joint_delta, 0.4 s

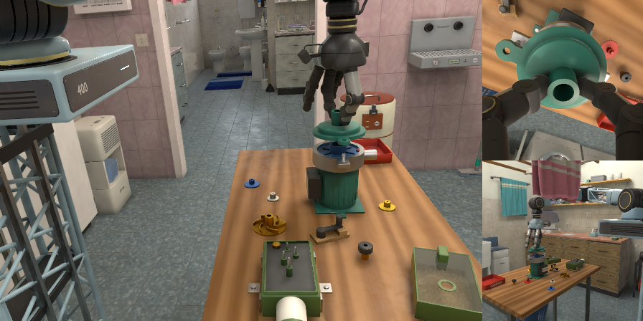R joints 34 78 80 112 -82 77 -36, 642 185 234, 0 0 -100, -36 93 0, 23, tips 0 -24 174, 30 101 173, 0 23 177, -30 101 174. Torso joints 678. Base. Camera 486 -658 488, -8 92 -39, 100 6 -7

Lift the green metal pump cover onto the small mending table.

R539493505457522503584485t500538479i500494503m500443461r500494503 B500500500
